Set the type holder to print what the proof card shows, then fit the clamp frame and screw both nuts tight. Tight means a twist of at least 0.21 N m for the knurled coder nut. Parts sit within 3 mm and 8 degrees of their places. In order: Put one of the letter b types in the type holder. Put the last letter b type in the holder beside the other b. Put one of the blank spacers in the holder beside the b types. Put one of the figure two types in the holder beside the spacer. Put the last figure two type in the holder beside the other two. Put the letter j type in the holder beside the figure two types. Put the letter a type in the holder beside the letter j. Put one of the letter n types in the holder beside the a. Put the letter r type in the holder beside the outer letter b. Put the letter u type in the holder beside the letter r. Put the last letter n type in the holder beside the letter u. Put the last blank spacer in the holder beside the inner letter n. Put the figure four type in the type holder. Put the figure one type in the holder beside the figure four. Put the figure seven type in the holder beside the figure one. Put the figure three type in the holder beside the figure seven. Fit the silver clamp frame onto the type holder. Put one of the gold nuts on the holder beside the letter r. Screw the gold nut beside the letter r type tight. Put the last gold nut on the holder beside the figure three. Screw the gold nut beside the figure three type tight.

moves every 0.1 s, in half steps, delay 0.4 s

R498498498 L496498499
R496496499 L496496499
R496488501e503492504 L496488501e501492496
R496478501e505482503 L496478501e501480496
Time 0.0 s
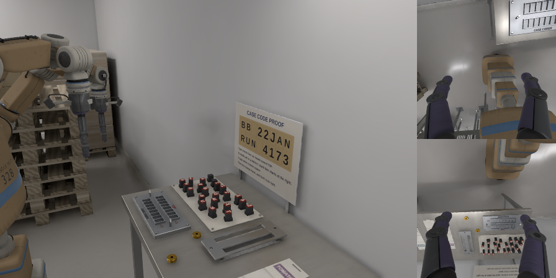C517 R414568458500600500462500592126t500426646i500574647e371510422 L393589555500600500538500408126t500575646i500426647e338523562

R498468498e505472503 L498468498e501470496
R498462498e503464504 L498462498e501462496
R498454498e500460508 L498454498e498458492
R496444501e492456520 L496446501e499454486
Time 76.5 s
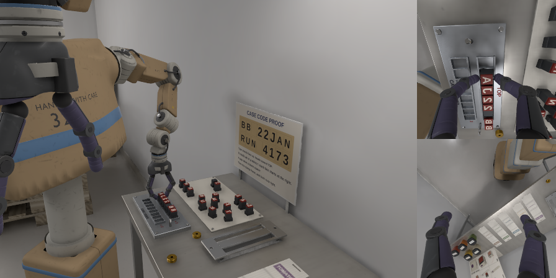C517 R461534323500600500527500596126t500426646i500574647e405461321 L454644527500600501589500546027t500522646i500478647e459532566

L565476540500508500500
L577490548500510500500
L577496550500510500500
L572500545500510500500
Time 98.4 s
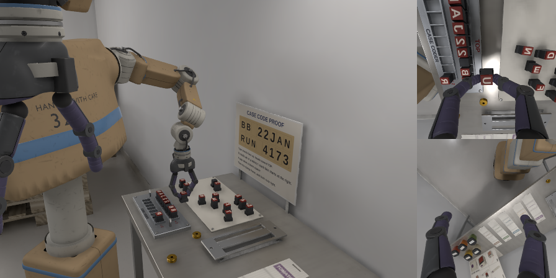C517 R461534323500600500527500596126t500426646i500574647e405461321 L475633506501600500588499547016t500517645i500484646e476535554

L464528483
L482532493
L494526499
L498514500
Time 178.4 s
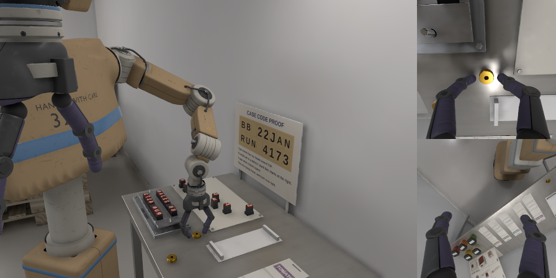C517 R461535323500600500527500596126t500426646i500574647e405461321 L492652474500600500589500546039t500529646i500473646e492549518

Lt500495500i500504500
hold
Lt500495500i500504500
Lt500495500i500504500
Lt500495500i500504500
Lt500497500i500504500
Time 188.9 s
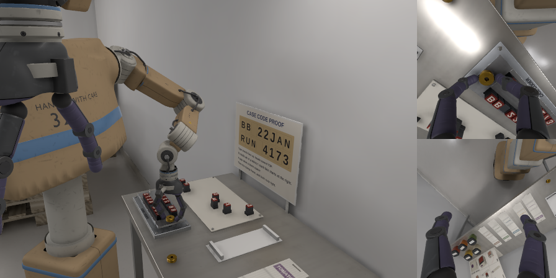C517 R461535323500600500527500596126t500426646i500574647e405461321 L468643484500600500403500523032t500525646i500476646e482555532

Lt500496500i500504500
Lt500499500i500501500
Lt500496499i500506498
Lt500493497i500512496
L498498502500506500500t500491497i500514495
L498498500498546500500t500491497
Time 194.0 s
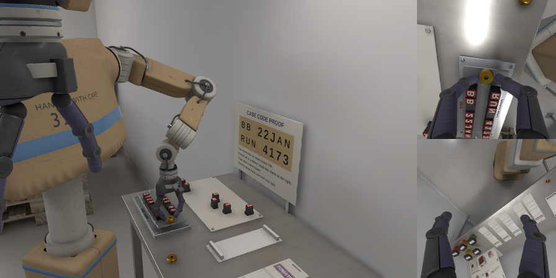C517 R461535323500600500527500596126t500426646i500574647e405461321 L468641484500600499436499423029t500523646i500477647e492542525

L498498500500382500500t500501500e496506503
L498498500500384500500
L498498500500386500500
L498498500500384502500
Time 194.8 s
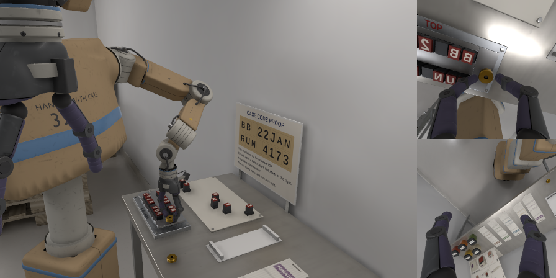C517 R461535323500600500527500596126t500426646i500574647e405461321 L468641484500600499580499441031t500524646i500476647e489547528

L498498500500384500500
L498498500500384500500
L498498500500386502500
L498498500500386500500
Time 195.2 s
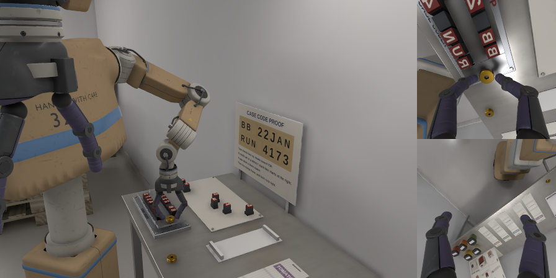C517 R461535323500600500527500596126t500426646i500574647e405461321 L468641484500600500594500534031t500524646i500476647e487549530

L498498500500384500500
L498496500500384500500
L498498502500384500500e496504503
L498498500500384500500
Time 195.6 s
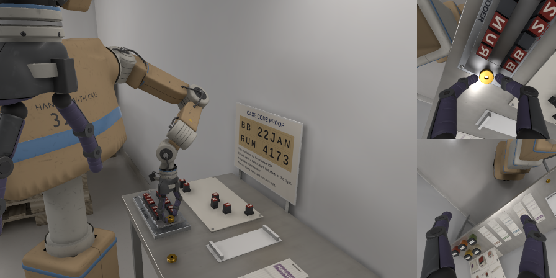C517 R461535323500600500527500596126t500426646i500574647e405461321 L468641484500600500535500594031t500524646i500476647e485551531

L498498500500382500500
L498498500500386500500
L498502500500408500500
L498506500500438500500
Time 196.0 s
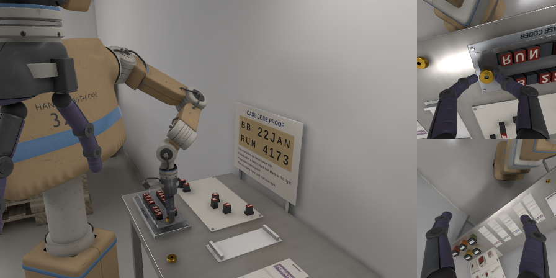C517 R461535323500600500527500596126t500426646i500574647e405461321 L468641484500600500452500588031t500524646i500476647e484553532

L498506502500466500500
hold
L498498500498498498500
hold
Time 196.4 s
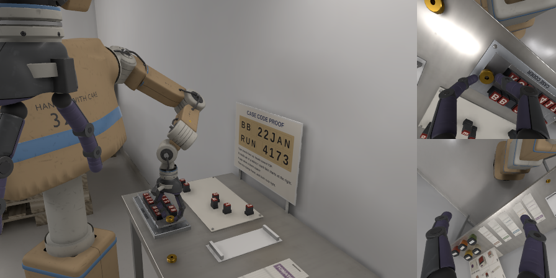C517 R461535323500600500527500596126t500426646i500574647e405461321 L468642484500600500407500537031t500524646i500476647e482555532

hold
Lt500496500i500506500
hold
Lt500496500
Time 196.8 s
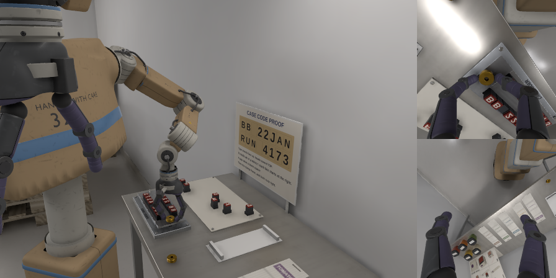C517 R461535323500600500527500596126t500426646i500574647e405461321 L468643484500600500402500522031t500524646i500476647e481555533

Lt500498499i500504498
Lt500494498i500510496
Lt500491496i500515494
L498498500500508500500t500490497
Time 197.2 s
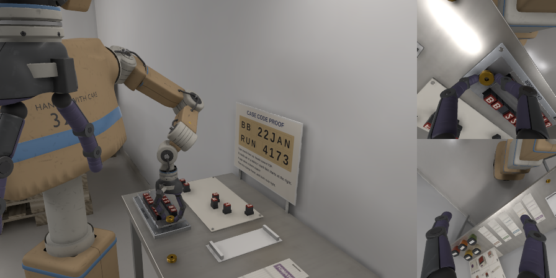C517 R461535323500600500527500596126t500426646i500574647e405461321 L468643484500600499402500522026t500522646i500480647e481555533

L498498500502546500500i500515495e511492492
L498496500502588500500
L498496500500606500500
L498498502500610500500
L498498502500614500500
L498496502500610500500e513488493
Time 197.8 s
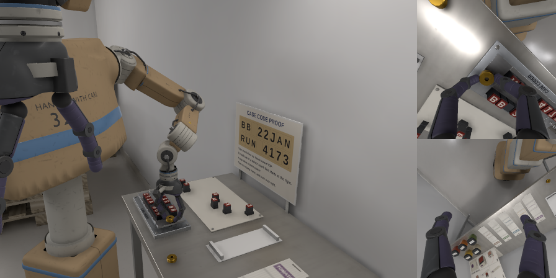C517 R461534323500600500527500596126t500426646i500574647e405461321 L468643484500600500415500553024t500521646i500480646e483554532

L498496500500610500500
L498498500500614500500
L498498502500612500500
L500496500500610500500e511486492
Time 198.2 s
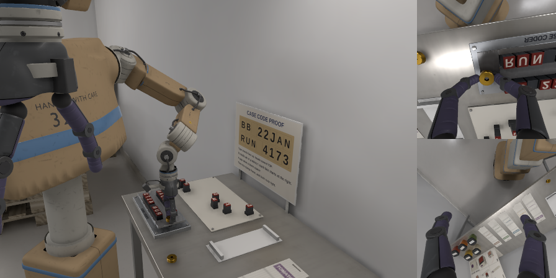C517 R461535323500600500527500596126t500426646i500574647e405461321 L468643484500600500472500596024t500521646i500480646e484553532

L500496500500610500500
L498498500500610500500
L498498500500612498500
L498496500500610500500e515486491
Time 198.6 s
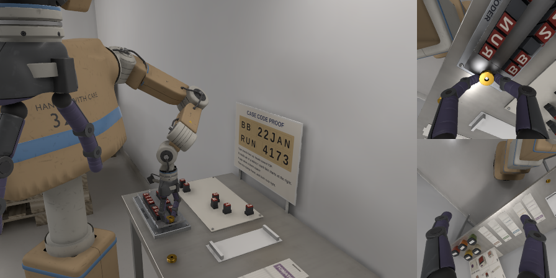C517 R461534323500600500527500596126t500426646i500574647e405461321 L468643484500600500562500578024t500521646i500480646e486551530

L500496500500614500500
L500496500500612500500
L498496500500610500500
L498498500500610500500
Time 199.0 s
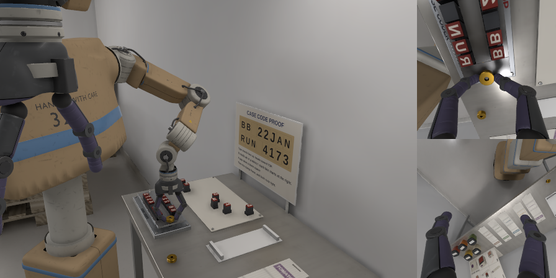C517 R461535323500600500527500596126t500426646i500574647e405461321 L468643484500600500600500507024t500521646i500480646e488549528

L498496500498612500500e511484492
L498496500498610500500
L498496500500612500500
L498496500500614500500
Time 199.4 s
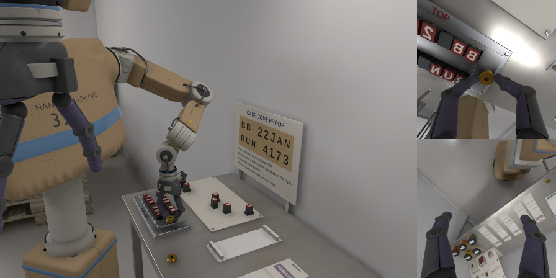C517 R461535323500600500527500596126t500426646i500574647e405461321 L468643484500600500572500430024t500521646i500480647e490547527

L498496500500610500500
L498496500500610500500e510486488
L498496500498610500500
L498496500498614500500e500496502
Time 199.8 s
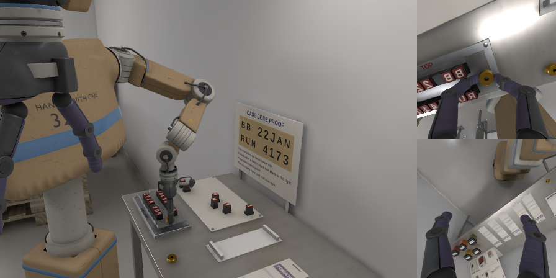C517 R461535323500600500527500596126t500426646i500574647e405461321 L468643484500600500496500400024t500521646i500480647e492544525

L498496500500610500500
L498496500500602500500
L498496500500564500500
L498496500500524500500
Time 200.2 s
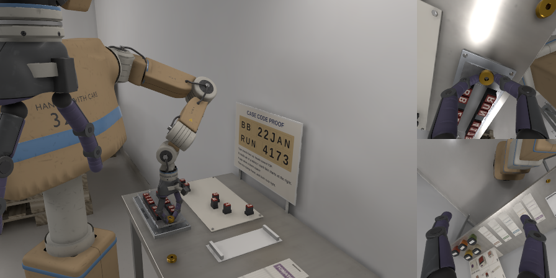C517 R461535323500600500527500596126t500426646i500574647e405461321 L468643484500600500423500436024t500521646i500480647e493542523

hold
hold
L498492500t500493497i500511496
L498488500500490498500t500498499i500504499
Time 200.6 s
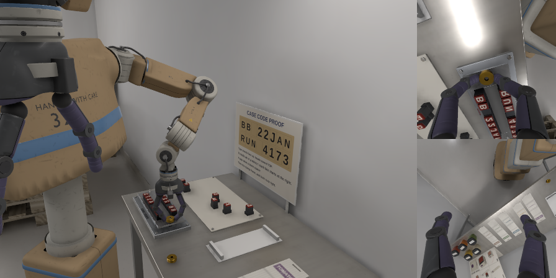C517 R461535323500600500527500596126t500426646i500574647e405461321 L468643484500600500402500481024t500521646i500480647e494542522

L498488500500450498500t500501500i500499500
L498492500500408500500t500503500i500497500
L496498503500388502500i500496500
L498500502500386500500
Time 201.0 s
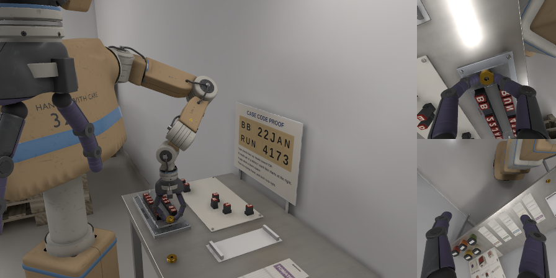C517 R461535323500600500527500596126t500426646i500574647e405461321 L468642484500600500402500478025t500521646i500480647e494541522

L498498502500386500500i500498500e494508509
L498498502500386500500
L498498500500384500500
L498498500500384498500
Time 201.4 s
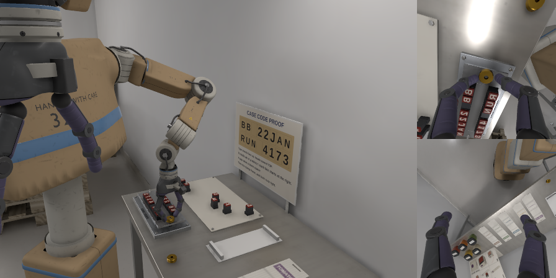C517 R461535323500600500527500596126t500426646i500574647e405461321 L468641484500600500445500416031t500524646i500477647e492544525

L498498500500382500500
L498498500500384500500e494506503
L498498502502386500500
L498498500500384500500
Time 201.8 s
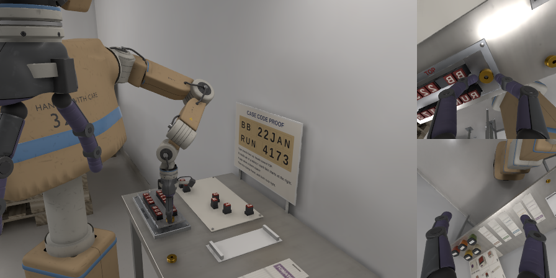C517 R461535323500600500527500596126t500426646i500574647e405461321 L468641484500600500528500404032t500524646i500476647e490546527

L498498500500384500500
L498498502500382500500
L498498502500382500500e494506503
L498498500500384500500
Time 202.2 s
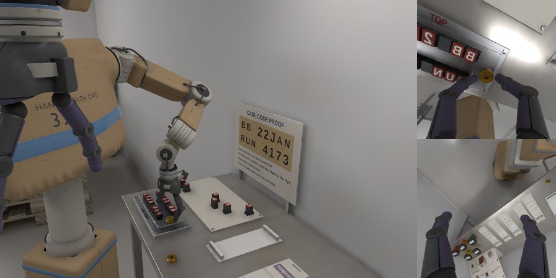C517 R461535323500600500527500596126t500426646i500574647e405461321 L468641484500600500591500459032t500524646i500476647e488548529

L498498498500384500500
L498498500500386500500
L498498500500382500500
L498498502500386500500e496504503
